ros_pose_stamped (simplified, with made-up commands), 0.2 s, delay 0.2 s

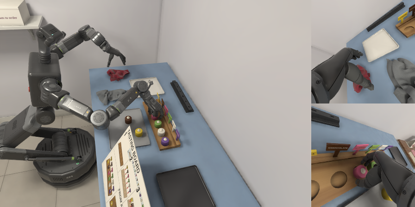R 635 -434 865, 0 0 -100, 62 -79 0, 54, tips 15 12 125, 24 81 125, 6 81 125, -10 41 65, -22 40 59. L 504 -9 1021, 0 0 -100, -100 0 0, 96, tips 15 12 123, 21 -106 124, 4 -106 125, -13 -107 122, -28 -104 102. Base. Camera 209 -1259 1770, 34 67 -66, 91 -40 7
right_pose: {position: {x: 0.6346, y: -0.4340, z: 0.8653}, orientation: {x: 0.945, y: 0.326, z: 0.001, w: 0.001}}
right_gripper: {position: 0.0542}
right_thumb: {thumb_x: 0.0149, thumb_y: 0.0119, thumb_z: 0.1247}
right_index: {index_x: 0.0241, index_y: 0.0810, index_z: 0.1250}
right_middle: {middle_x: 0.0060, middle_y: 0.0812, middle_z: 0.1248}
right_ring: {ring_x: -0.0102, ring_y: 0.0409, ring_z: 0.0652}
right_little: {little_x: -0.0216, little_y: 0.0400, little_z: 0.0586}
left_pose: {position: {x: 0.5044, y: -0.0091, z: 1.0213}, orientation: {x: 0.707, y: -0.707, z: -0.001, w: 0.000}}
left_gripper: {position: 0.0960}
left_thumb: {thumb_x: 0.0151, thumb_y: 0.0120, thumb_z: 0.1231}
left_index: {index_x: 0.0211, index_y: -0.1057, index_z: 0.1242}
left_middle: {middle_x: 0.0040, middle_y: -0.1062, middle_z: 0.1253}
left_ring: {ring_x: -0.0125, ring_y: -0.1069, ring_z: 0.1215}
left_little: {little_x: -0.0281, little_y: -0.1044, little_z: 0.1022}
base: {forward: 0.0000, left: 0.0000, turn_left: 0.000}

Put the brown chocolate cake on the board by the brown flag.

right_pose: {position: {x: 0.6323, y: -0.4333, z: 0.9038}, orientation: {x: 0.945, y: 0.326, z: 0.001, w: 0.001}}
right_thumb: {thumb_x: 0.0150, thumb_y: 0.0118, thumb_z: 0.1247}
right_index: {index_x: 0.0241, index_y: 0.0812, index_z: 0.1250}
right_ring: {ring_x: -0.0102, ring_y: 0.0399, ring_z: 0.0659}
right_little: {little_x: -0.0209, little_y: 0.0395, little_z: 0.0591}
left_pose: {position: {x: 0.5042, y: -0.0090, z: 1.0214}, orientation: {x: 0.707, y: -0.707, z: -0.001, w: 0.000}}
base: {forward: -0.0001, left: 0.0000, turn_left: 0.000}
